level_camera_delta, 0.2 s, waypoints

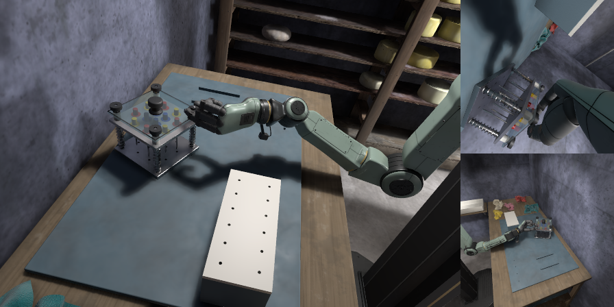R -38 455 689, -90 1 43, -43 -8 -90, 13, tips 19 34 149, 20 80 150, 8 52 90, -13 48 80. Base. Camera 1493, 8 66 75, 99 -12 0

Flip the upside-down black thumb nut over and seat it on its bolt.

R500500499500500500487t500505499i500497499m500500500r500500500 B500500500
